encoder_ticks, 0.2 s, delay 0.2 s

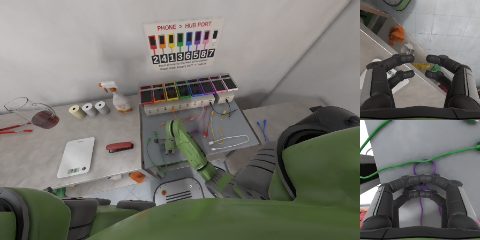R joints -29 -6 8 113 139 137 163, 357 9 5, 1 20 -98, 100 -4 0, 0, tips 17 -3 130, 18 5 131, -18 5 132, -18 -6 132. L joints 75 -31 86 56 124 143 4, 176 555 103, 0 0 -100, -71 71 0, 21, tips 18 18 131, 18 -18 130, -18 -19 130, -18 19 131. Torso joints 708. Base. Camera 99 -12 740, 52 -11 -85, -20 -98 0
1715,1977,2134,3330,3625,3610,3905,0,17,-3,130,18,5,131,-18,5,132,-18,-6,132,2903,1690,3024,2687,3459,3674,2092,21,18,18,131,18,-18,130,-18,-19,130,-18,19,131,708,0,0,2048

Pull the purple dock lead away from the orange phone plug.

1715,1977,2134,3330,3625,3610,3905,15,19,-17,131,18,18,131,-18,18,131,-18,-18,131,2903,1690,3024,2687,3459,3674,2092,20,18,18,130,18,-18,130,-18,-19,130,-18,19,131,708,0,0,2048
